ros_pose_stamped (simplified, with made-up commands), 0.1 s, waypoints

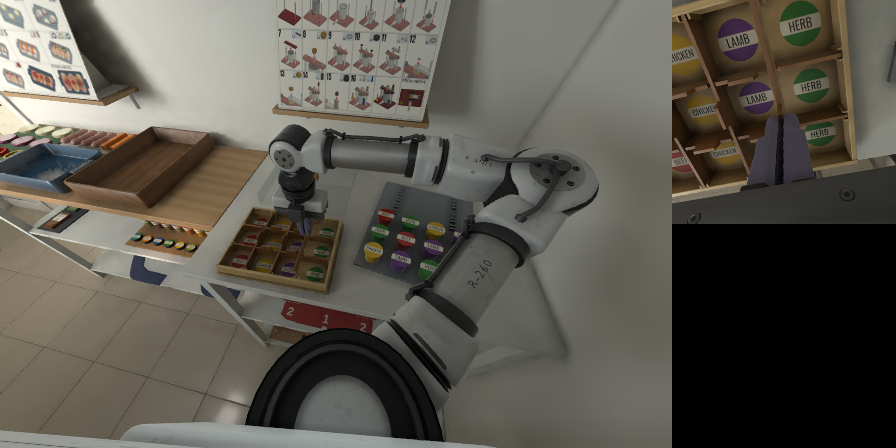R 600 103 98, -1 0 -100, -13 -99 1, 3. Base. Camera 248 5 534, 65 4 -76, 6 -100 0
pose: {position: {x: 0.5997, y: 0.1030, z: 0.0977}, orientation: {x: 0.998, y: -0.066, z: -0.006, w: 0.002}}
gripper: {position: 0.0028}
base: {forward: 0.0000, left: 0.0000, turn_left: 0.000}

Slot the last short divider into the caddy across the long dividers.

pose: {position: {x: 0.6005, y: 0.1030, z: 0.0851}, orientation: {x: 0.997, y: -0.066, z: -0.025, w: 0.000}}
gripper: {position: 0.0000}
base: {forward: 0.0005, left: 0.0000, turn_left: 0.000}
